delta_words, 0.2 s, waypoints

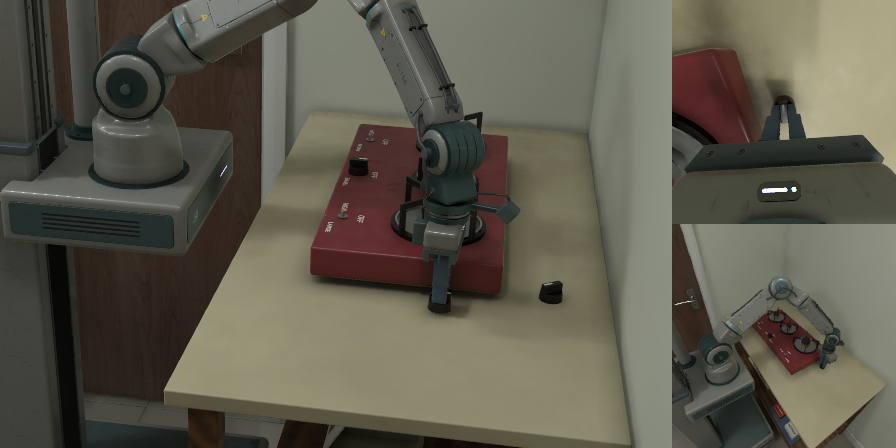R 179 776 1433, 0 100 0, -23 0 -97, 11. Base. Camera 1627, 1 42 91, 100 -3 0

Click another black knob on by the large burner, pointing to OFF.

R left 2 up 28 away 3 tipaway 0 close 11 B500500500
